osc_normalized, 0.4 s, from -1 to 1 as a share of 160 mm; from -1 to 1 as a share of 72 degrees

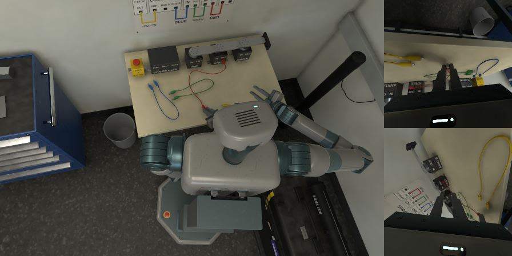R 537 -238 160, 75 46 -47, -63 32 -70, 24. L 463 7 33, 62 38 -68, -52 85 0, 12. Base. Camera -160 185 1395, 35 -7 -93, 2 -100 8

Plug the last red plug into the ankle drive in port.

[-0.140, 0.500, -0.089, -0.060, -0.208, 0.138, 0.55, 0.136, -0.102, 0.070, -0.023, -0.005, -0.294, 1.00, 0.000, 0.000, 0.000]
